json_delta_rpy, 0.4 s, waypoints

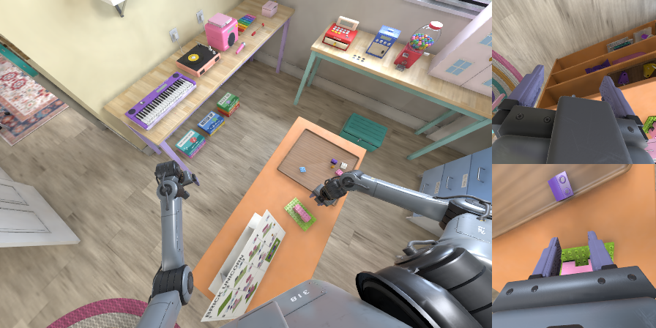R 235 -438 853, 0 0 -100, -96 -29 0, 44. L 529 154 959, 0 0 -100, 0 -100 0, 94. Base. Camera 214 -23 1731, 37 -16 -92, -39 -92 0

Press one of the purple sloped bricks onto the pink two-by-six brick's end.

{"right": {"position": {"x": 13.2, "y": -37.4, "z": -5.6}, "rotation": {"roll": 0.0, "pitch": 0.1, "yaw": -40.5}}, "left": {"position": {"x": -0.1, "y": 0.3, "z": -0.1}}}
